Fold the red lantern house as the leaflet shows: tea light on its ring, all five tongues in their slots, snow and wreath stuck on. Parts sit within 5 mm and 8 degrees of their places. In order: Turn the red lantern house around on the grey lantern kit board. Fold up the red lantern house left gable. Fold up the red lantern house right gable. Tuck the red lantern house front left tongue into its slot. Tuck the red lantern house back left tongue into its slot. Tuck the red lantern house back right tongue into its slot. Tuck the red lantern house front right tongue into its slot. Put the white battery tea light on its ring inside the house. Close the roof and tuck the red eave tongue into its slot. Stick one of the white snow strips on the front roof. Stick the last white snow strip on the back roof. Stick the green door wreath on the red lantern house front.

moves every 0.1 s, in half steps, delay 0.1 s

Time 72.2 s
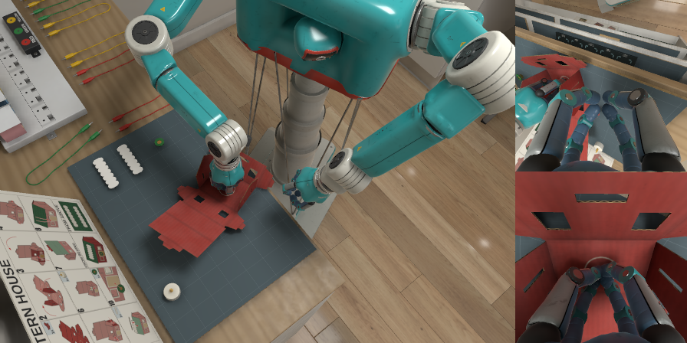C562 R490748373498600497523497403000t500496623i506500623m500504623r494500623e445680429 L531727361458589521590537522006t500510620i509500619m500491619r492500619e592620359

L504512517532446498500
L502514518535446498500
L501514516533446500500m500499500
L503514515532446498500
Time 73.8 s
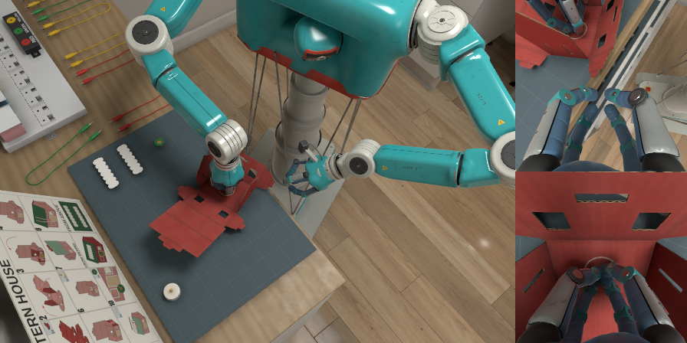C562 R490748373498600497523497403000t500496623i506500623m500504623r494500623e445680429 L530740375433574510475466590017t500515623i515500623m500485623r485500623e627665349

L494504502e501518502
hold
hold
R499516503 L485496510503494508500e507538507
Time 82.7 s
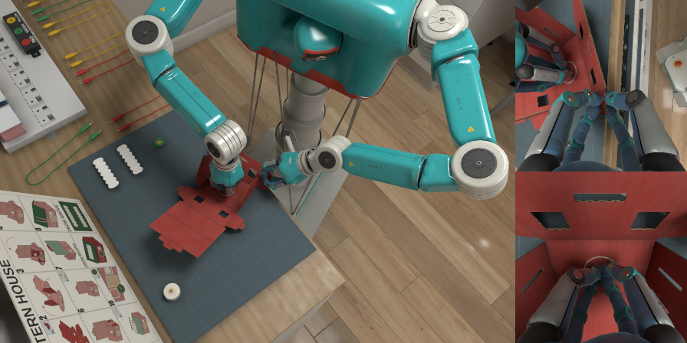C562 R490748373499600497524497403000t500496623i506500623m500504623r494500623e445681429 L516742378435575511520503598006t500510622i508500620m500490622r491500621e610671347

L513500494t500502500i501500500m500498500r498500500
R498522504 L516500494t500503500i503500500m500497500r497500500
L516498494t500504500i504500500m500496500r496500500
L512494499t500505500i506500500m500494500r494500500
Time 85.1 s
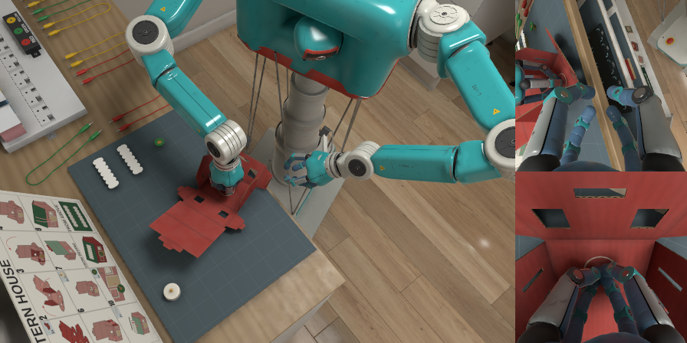C562 R490748373499600497524497403000t500496623i506500623m500504623r494500623e446681429 L532738380435573524557525578024t500519623i519500623m500481623r482500623e620655348

L503498515466554510500
L493512522471548510500
L481528529477538508500
L462534537488514503500e465558490
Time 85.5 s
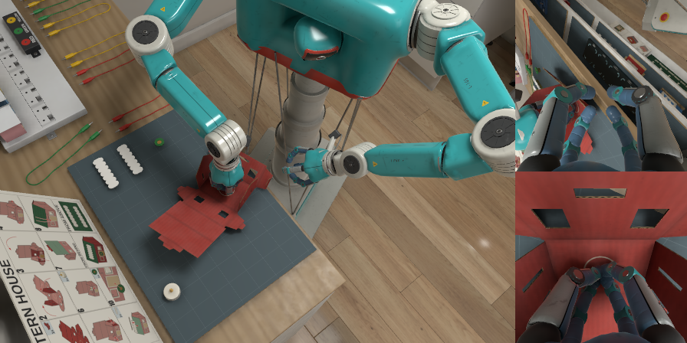C562 R490748373499600497524497403000t500496623i506500623m500504623r494500623e446681429 L531739384440574530577545545024t500519623i519500623m500481623r482500623e612648347

Re502514503 L447530535496492501500e471580493
L452518515501478502500e491576497
L466502489502472503500e519560499
R503520501 L476490475502466506500e531554503
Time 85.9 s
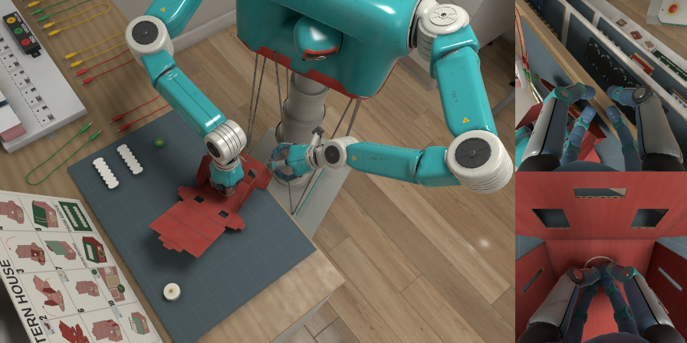C562 R490748373499600497524497403000t500496623i506500623m500504623r494500623e446681429 L521744388436573523572548550023t500519623i519500623m500483622r482500623e607665346

R506520498 L476482471503464508500
R509520496 L478484471503464508500m500498501
R514520493 L484490472502466506500m500498501
R516520492 L491496472500466507500
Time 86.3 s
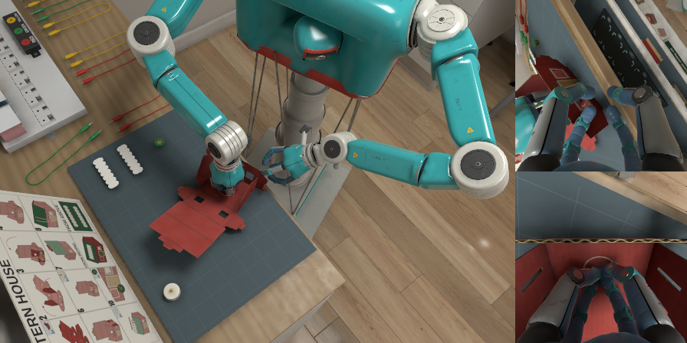C562 R491748372498600498523498403000t500496623i506500623m500504623r494500623e447681429 L517742383429570508557550565024t500519623i519500623m500482623r482500623e612672347

R517520493 L497500473499466510500
R517520493 L498500479500466507500m500498500
R516520494 L497500488500464507500
R512520497 L493502493498464508500e492560517
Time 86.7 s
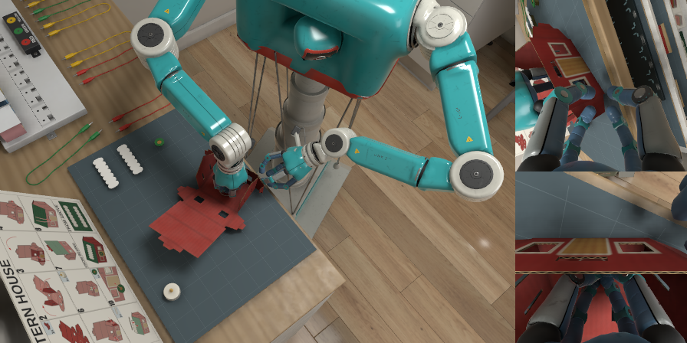C562 R493748371498600498523498403000t500496623i506500623m500504623r494500623e449681428 L515741378426567489536553577025t500519623i519500623m500481623r482500623e616684350

L491502494496466512500e490562521
L488500493496474515500e494554521
L490502492496484512500
L493502493497492507500m500499501
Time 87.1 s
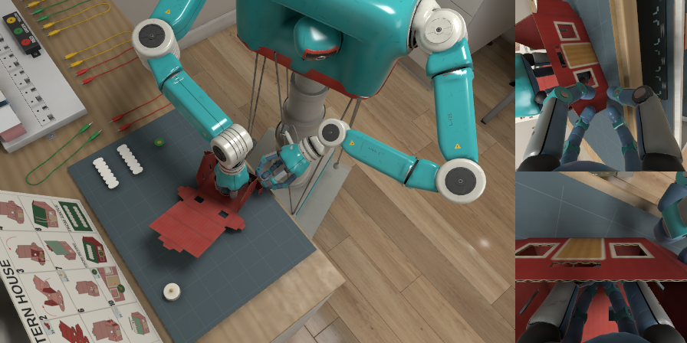C562 R493748370498600497523498403000t500496623i506500623m500504623r494500623e449681427 L513742376425559471514557581025t500519623i519500623m500481623r482500623e614696354

R506520501 L494500492
L494500492
Rm500463462 L494500492
L497498492500506500500
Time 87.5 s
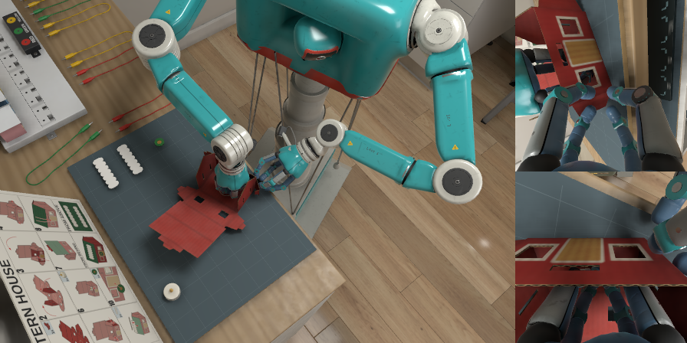C562 R494748370498600497523498403000t500496623i506500623m500504623r494500623e450681427 L512742375424558469511558581024t500519623i519500623m500482623r482500623e614699355

L499498496500510500500
L502500499500500500500m500497501
L504500502500490500500m500497501
L505498504
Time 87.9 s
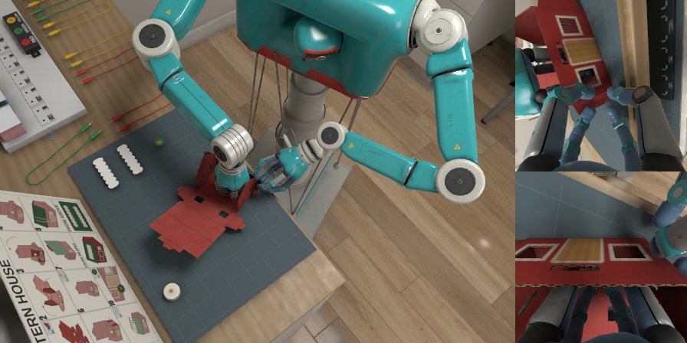C562 R494748370498600497523498403000t500496623i506500623m500504623r494500623e450681427 L512742375424557470512558581025t500519623i519500623m500481623r482500623e615697354

hold
L498500497
L493500497500502500500m500498501
hold
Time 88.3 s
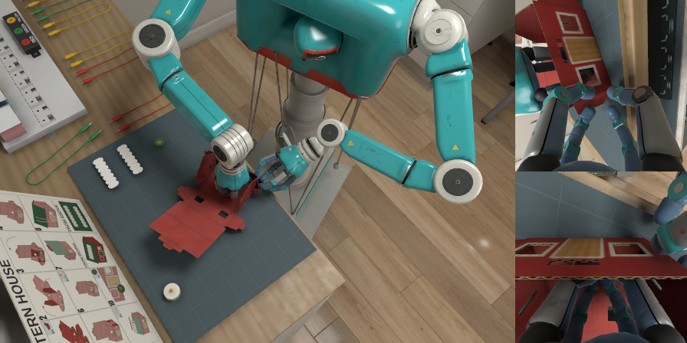C562 R494748370498600497523498403000t500496623i506500623m500504623r494500623e450681427 L513742375424557468510558581025t500519623i519500623m500480623r482500623e614699355

hold
hold
hold
Lm500499500
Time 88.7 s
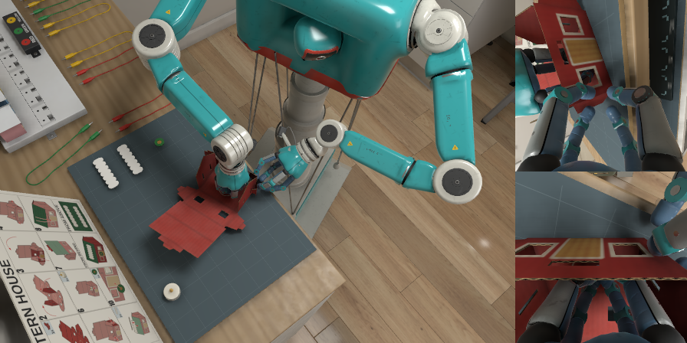C562 R494748370498600497523498403000t500496623i506500623m500504623r494500623e450681427 L512742375424557469511558581026t500519623i519500623m500480624r482500623e614699355

L498498497500502500500
L497500495500510500500m500499500
L498500494500516500500m500500501
L498500494500518500500m500501500
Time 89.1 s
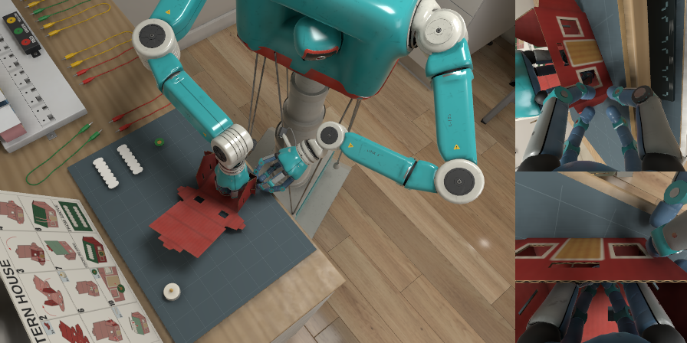C562 R494748370498600497523498403000t500496623i506500623m500504623r494500623e450681427 L512742375423557472514558580026t500519623i519500623m500480623r482500623e615698355

L498498494500518500500e508470487
L498498494502518499500
L498498494502520499500
L497500495500518500500
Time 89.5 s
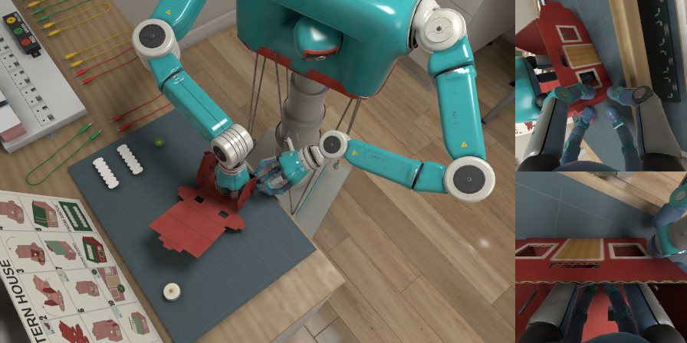C562 R494748370498600497523498403000t500496623i506500623m500504623r494500623e449681427 L512742374420558483525558578025t500519623i519500623m500480623r482500623e617692352

L497500495500516500500
Li501500501
L501498497
hold
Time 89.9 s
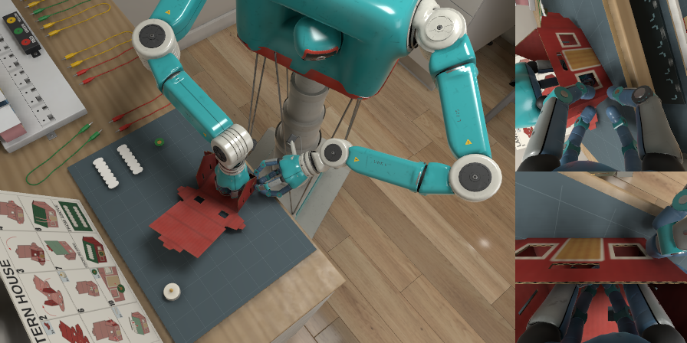C562 R494748370498600497523498403000t500496623i506500623m500504623r494500623e450681427 L511742374419558491532558575025t500519623i519500623m500481623r482500623e617688351

hold
L499498498501502502500
L499498498500508500500
L498500497500512500500
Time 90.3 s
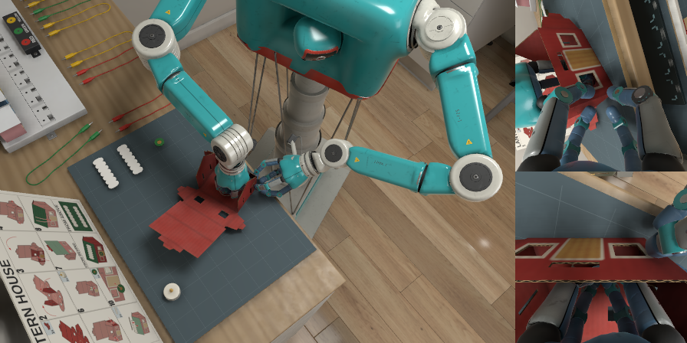C562 R494748370498600497523498403000t500496623i506500623m500504623r494500623e450681427 L511742374418557492533558575025t500519623i519500624m500481623r482500623e618688351

L497500495500512500500
L497498495500510500500i500500499
L496498498500510500500m500499500
L496500498500508500500i499500499
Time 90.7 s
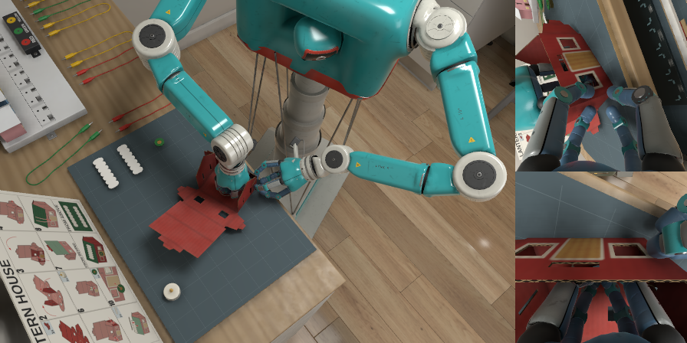C562 R494748370498600497523498403000t500496623i506500623m500504623r494500623e449681427 L511742373418557499540558571024t500519623i520500623m500482623r482500623e618684350

hold
Lm500498501
hold
Li498500499
Lm500497501
Li497500500m500497502
hold
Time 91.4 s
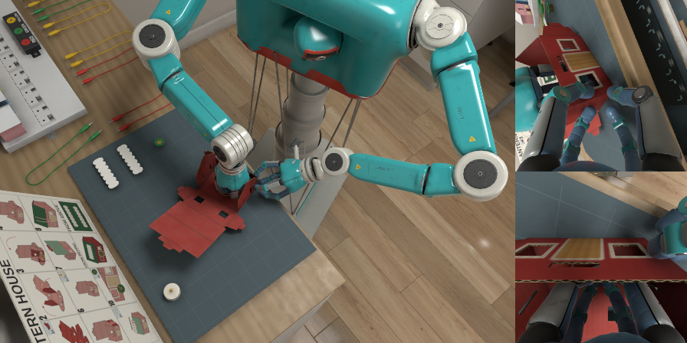C562 R494748370498600497523498403000t500496623i506500623m500504623r494500623e449681427 L511742373418557500541558571024t500519623i520500623m500482622r482500623e617683350

Le506516506
Lm500496502e516536513
Le520550520
Li497500499m500496502e520554523
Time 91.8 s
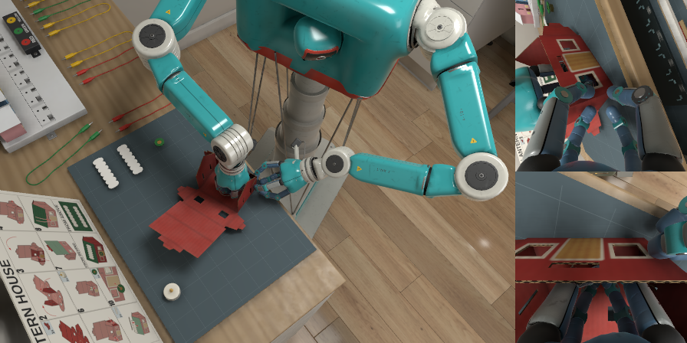C562 R494748370498600497523498403000t500496623i506500623m500504623r494500623e450681427 L511742373418557500541558571024t500519623i520500624m500482623r482500623e619686351

Le519556526
Le518560531
L497500499m500496502e516562535
Li498500499m500495502e514564539
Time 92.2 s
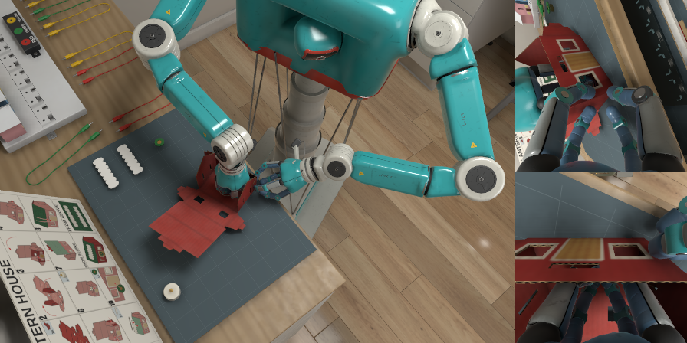C562 R494748370498600497523498403000t500496623i506500623m500504623r494500623e450681427 L511742373418557500541558571024t500519623i519500623m500482623r482500623e624697356

R502520503 L499500498502500499500e510562541
R491520511 L508494494501506487500e501516512
R477520520 L518484488498514472500i499500499
R473520520 L524472479497516456500i501500500m500501500
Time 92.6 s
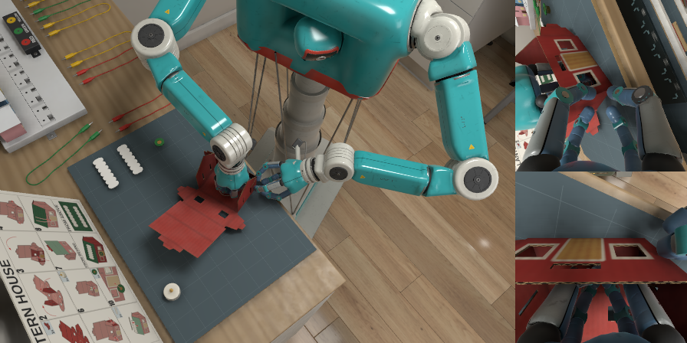C562 R493748371499600496524497403000t500497623i506500623m500505623r494500623e449681428 L513741372422562503546555569028t500519623i517500623m500478624r482500623e626707362

Rr538500462 L529466476496514443500m500503499
L527464468492522441500i502500501
L522466461491534446500m500502499
L514480460499536484500
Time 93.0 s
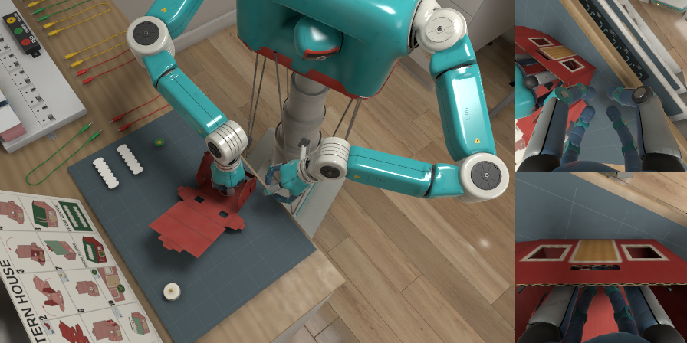C562 R491748372500600497524497403000t500497623i506500623m500504623r494500623e446681429 L519735366452587508574535558026t500519623i518500623m500480624r482500623e618687351

L508496458512532526500
L508506461516522542500
R493520507 L502506470513514537500
L496506483507508522500
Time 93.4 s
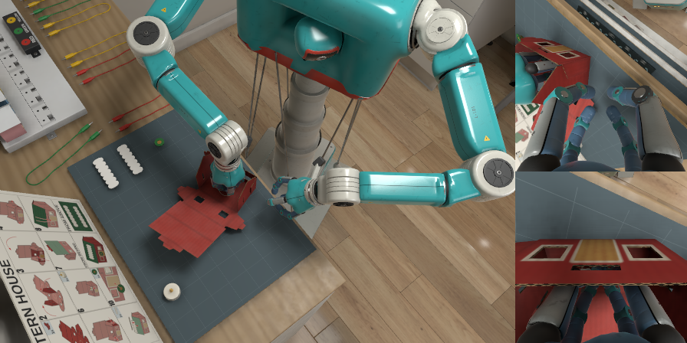C562 R491748372499600497524497403000t500497623i506500623m500504623r494500623e446681429 L521734358443579524578543545025t500519623i519500623m500480623r482500623e622685351

L497502492
hold
hold
hold
R494520506 L503498501 B500500499
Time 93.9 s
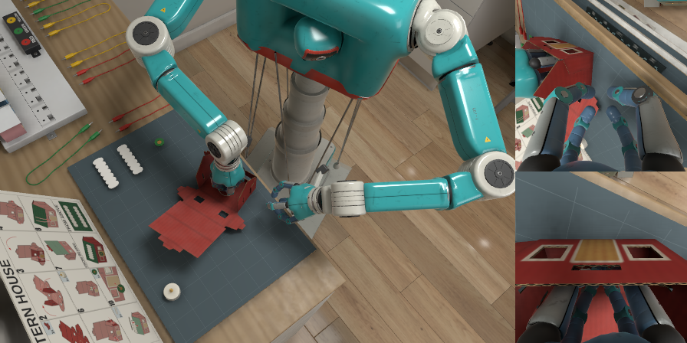C562 R491748372500600497524497403000t500497623i506500623m500504623r494500623e446681429 L521735357439574527577547544025t500519623i519500623m500480623r482500623e625688353

R497520507 L506498501 B501500496
R500520507502498503500 L507500503 B502500493
R503520508 L508500504500498500500 B503500488
R504520509501498502500 L512498507 B504500484
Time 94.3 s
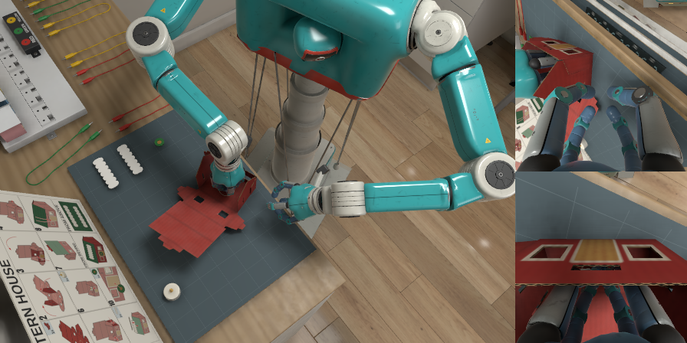C562 R491748372499600497524497403000t500497623i506500623m500504623r494500623e446681429 L521735357439574528577547543025t500519623i519500623m500480623r482500623e625688352

R505520511503498501500 L514498507500496500500 B505499482
R509522511503496501500 L519498507500496500500 B506498481
R514522507502496503500 L526498507500494500500 B507498480
R517522508502494503500 L532498505500492500500 B507497479
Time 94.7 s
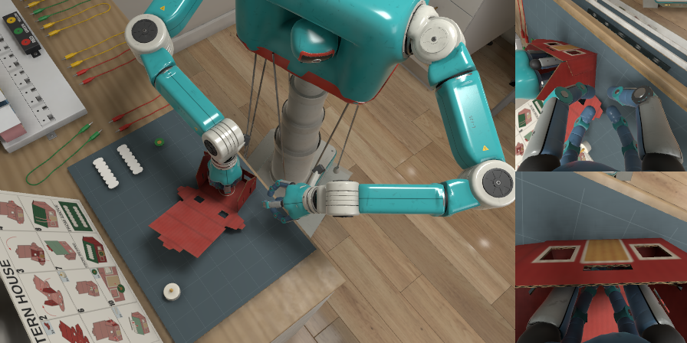C562 R489748373500600496521496402000t500497623i506500623m500505623r494500623e445682431 L518735358440574529578547541025t500519623i519500623m500480623r482500623e622687347

R521522506504492502500 L535500506500492500500 B507496479
R522522504504492502500 L538500506500492500500 B507496479
R524522503504492502500 L539498505500492500500 B507495480
R527522501501492502500e521504488 L538498503500492500500 B508494480
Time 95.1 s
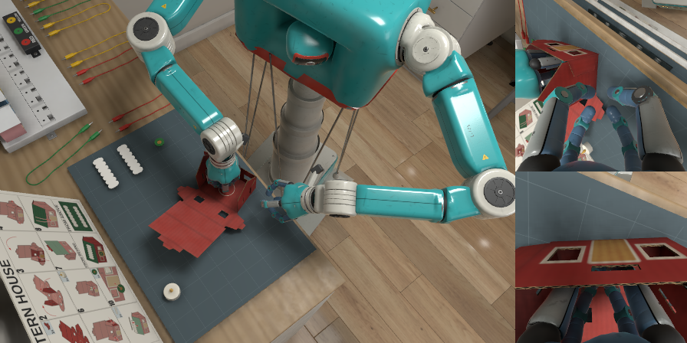C562 R488748374499600497520497402000t500497623i506500623m500504623r494500623e445682433 L518735358440574529578547541025t500519623i519500623m500480623r482500623e621685341

R527522501501492502500 L538498503500492500500 B508494481
R524522501504490502500 L537500502500490500500 B506493484
R525522498502490503500 L540500502500490500500 B505493483
R525522498501492502500 L537498505500492500500 B505492482
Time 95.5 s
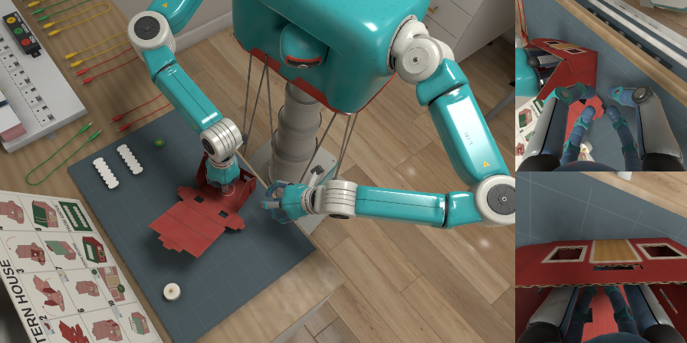C562 R488748374499600498521498402000t500497623i506500623m500504623r494500623e446681433 L518735357439574529578548541025t500519623i519500623m500480623r482500623e621682336

R522522497500494500500 L528498503 B504491484
R518522498500494500500 L523500502502496499500 B503491487
R518522495501494502500 L524500501500494500500 B502491489
R516522494501496502500 L522498500500494500500 B501490491
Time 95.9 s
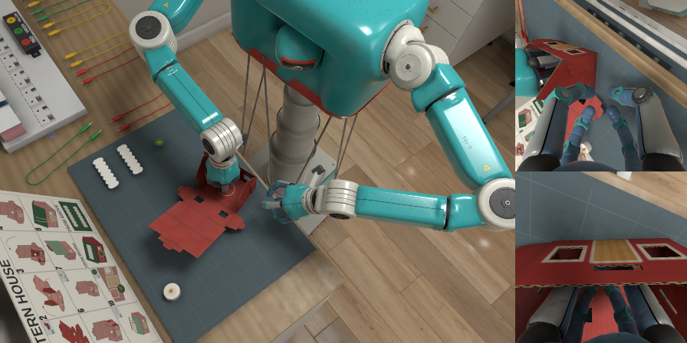C562 R488748374499600497521498402000t500497623i506500623m500504623r494500623e447681434 L518735357439574529578547541025t500519623i519500623m500480623r482500623e620678332

R513522494500496500500 L513498498500496500500 B500490493
R511522495 L508500497
R509522496 L507500500500498500500
R509522496499498498500 L506498498
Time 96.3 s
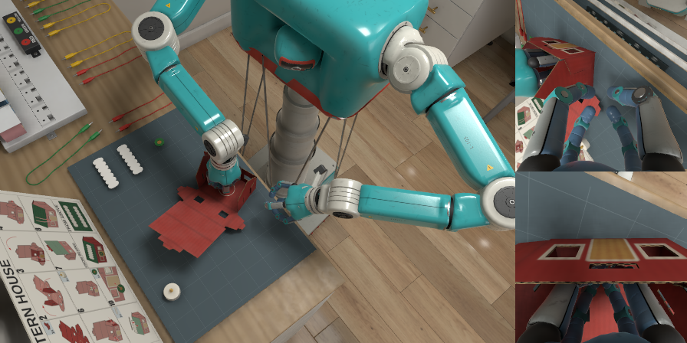C562 R489748373498600498522498403000t500496623i506500623m500504623r494500623e449681433 L520735357439574528577548543025t500519623i519500623m500480623r482500623e621677332

hold
hold
R506522498 L502500499
L503500498
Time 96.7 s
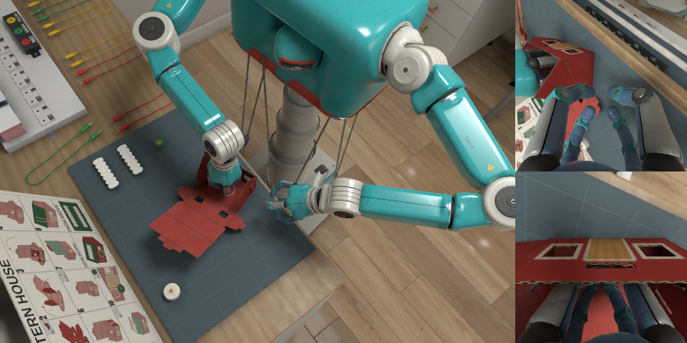C562 R489748373499600498523498403000t500496623i506500623m500504623r494500623e449681433 L520734357439574527577548543025t500519623i519500623m500480623r482500623e622676332

hold
R507522500500498500500 L501500497500498500500
hold
R501498497500500500500 L499498496502498499500 B500500500
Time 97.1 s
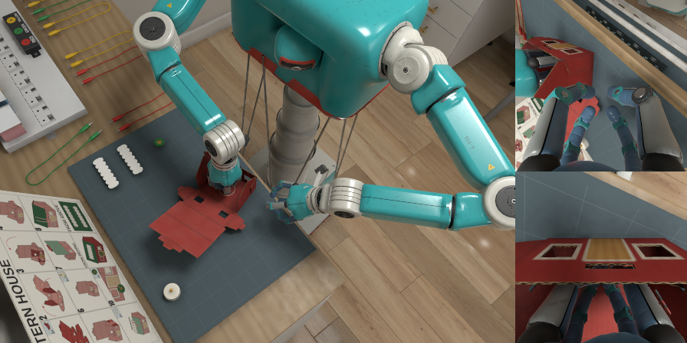C562 R489748373498600497523498403000t500496623i506500623m500504623r494500623e449681433 L520735357439574527577548543025t500519623i519500623m500480623r482500623e622676332

R502498496 L492500484513490494500
R504500495 L482500473523478487500
Rt500524482i467500472m500468472r533500472 L476498468532468483500
Ri467500471m500468471r534500471 L471500459539462479500
